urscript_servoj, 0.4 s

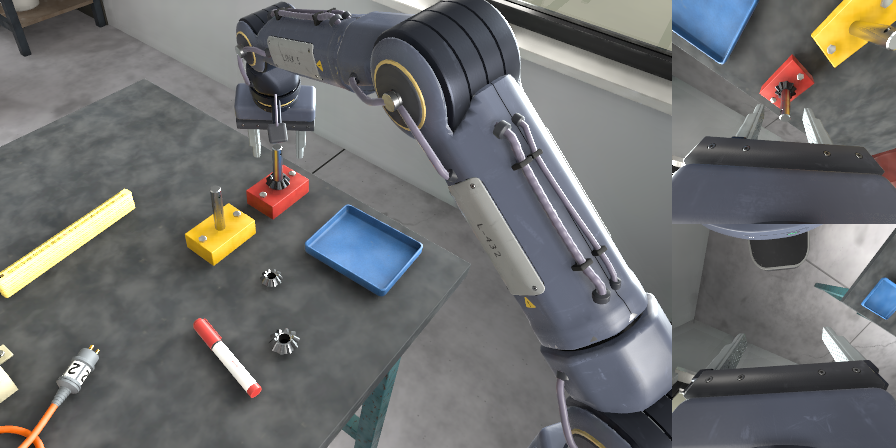R joints -45 25 1 72 -14 98 46, 377 14 1220, 0 0 -100, 0 100 0, 110. L joints 35 39 -7 58 -3 58 -35, 527 589 961, 25 2 -97, -10 100 0, 56. Torso joints 529. Camera -161 474 1506, 70 1 -71, 8 -100 6
servoj([-0.7907, 0.4374, 0.0182, 1.2540, -0.2490, 1.7043, 0.8076]) # right
rq_move(0) # right
servoj([0.6117, 0.6812, -0.1160, 1.0208, -0.0486, 1.0061, -0.6147]) # left
rq_move(125) # left
set_torso([0.529])

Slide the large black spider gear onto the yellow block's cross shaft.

servoj([0.6279, 0.7226, -0.1119, 1.0365, -0.0432, 0.9424, -0.6251]) # left
